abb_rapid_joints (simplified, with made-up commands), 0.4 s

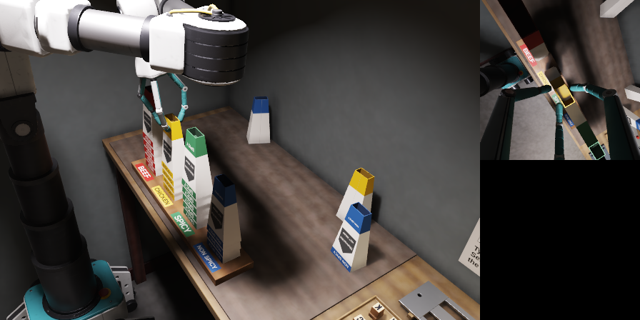R joints 88 53 -94 136 -106 89 -37, 336 -158 1065, 17 -6 -98, 51 -85 14, 43, tips 0 -27 199, 26 16 200, -23 11 199. Torso joints 511. Base. Camera -37 -1039 1616, 46 67 -58, 84 -55 3
MoveAbsJ [87.8,53.3,-94.5,136.4,-105.7,89.0,-37.5], v10, fine, tool0;
g_MoveTo 42.9;
Set_thumb [0.0,-27.1,199.3];
Set_index [26.5,15.8,200.0];
Set_middle [-22.9,11.1,198.8];
Set_torso [511.3];
Set_base [0.0,0.0,0.0];

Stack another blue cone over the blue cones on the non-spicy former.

MoveAbsJ [94.2,52.3,-89.6,133.6,-95.3,93.1,-38.6], v150, fine, tool0;
g_MoveTo 68.7;
Set_thumb [0.0,-40.2,199.3];
Set_index [35.5,20.2,199.9];
Set_middle [-35.3,20.5,199.8];
Set_torso [513.4];
Set_base [0.0,0.1,0.0];
